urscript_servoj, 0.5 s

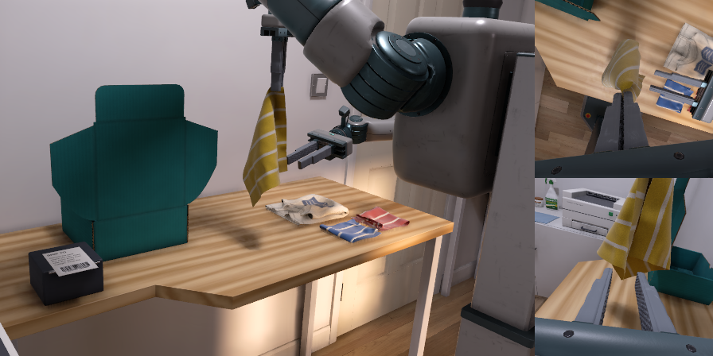R joints 54 50 -73 107 -42 39 -83, 531 -45 214, -4 97 -25, 100 6 7, 34. L joints 129 20 -112 105 -56 75 98, 524 48 418, 0 0 -100, 42 -91 0, 2. Torso joints 806. Base. Camera -420 916 547, 71 -65 -27, -66 -75 6
servoj([0.9450, 0.8732, -1.2815, 1.8611, -0.7374, 0.6768, -1.4540]) # right
rq_move(187) # right
servoj([2.2581, 0.3541, -1.9603, 1.8392, -0.9723, 1.3177, 1.7158]) # left
rq_move(250) # left
set_torso([0.806])
set_base([0.000, 0.000, 0.0000])

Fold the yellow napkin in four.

servoj([0.9690, 0.8030, -1.3426, 1.8602, -0.7725, 0.5973, -1.4255]) # right
rq_move(223) # right
servoj([2.2588, 0.3537, -1.9601, 1.8396, -0.9720, 1.3176, 1.7167]) # left
rq_move(245) # left
set_base([0.000, 0.000, -0.0003])
